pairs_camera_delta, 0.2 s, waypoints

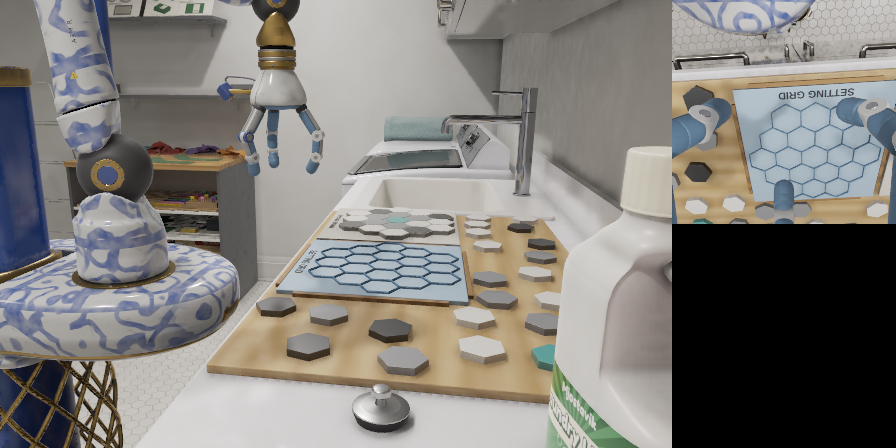R -92 -98 916, 0 97 25, 69 -18 70, 88, tips 0 -52 146, 45 26 147, -45 26 147. Base. Camera 328, 0 -97 -24

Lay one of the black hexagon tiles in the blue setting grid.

position x=-1 y=+0 z=+1 rotation rx=-0.1 ry=+0.0 rz=+0.0 thumb thumb_x=+0 thumb_y=-1 thumb_z=+0 index index_x=+0 index_y=+0 index_z=+0 middle middle_x=+0 middle_y=+0 middle_z=+0 | base forward=+21 left=-18 turn_left=+2.6
